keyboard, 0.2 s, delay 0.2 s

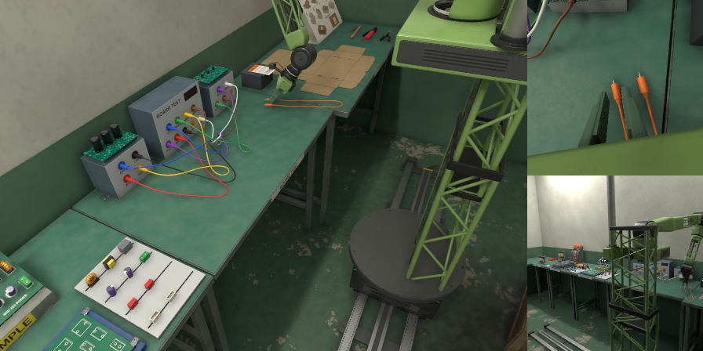R -10 760 1374, -58 81 7, 13 0 99, 22. Base. Camera 790, -3 65 76, 100 5 0

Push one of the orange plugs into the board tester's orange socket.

> a1 f4 x5
